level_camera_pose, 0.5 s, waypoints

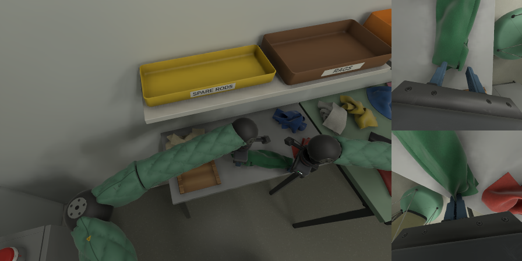R 372 734 261, -5 100 4, 57 0 82, 2. L 157 706 301, 9 100 0, -15 1 -99, 46. Base. Camera 748, -2 85 52, 100 3 0
R593683315495600504557500582002 L539676325509600500485501401046 B500500500

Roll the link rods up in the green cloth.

R593684315495600504557499582001 L540680325509600500485501401046
